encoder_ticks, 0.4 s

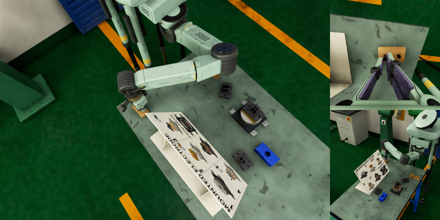R joints 2 109 77 117 67 92 -34, 399 -369 57, 0 0 -100, -100 -4 0, 8. Torso joints 590. Base. Camera 808 -444 949, -34 15 -93, 65 75 -12
2071,3293,2925,3381,2808,3094,1663,8,590,0,0,2048

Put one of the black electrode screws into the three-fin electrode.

2071,3305,2908,3368,2790,3109,1668,0,590,0,0,2048
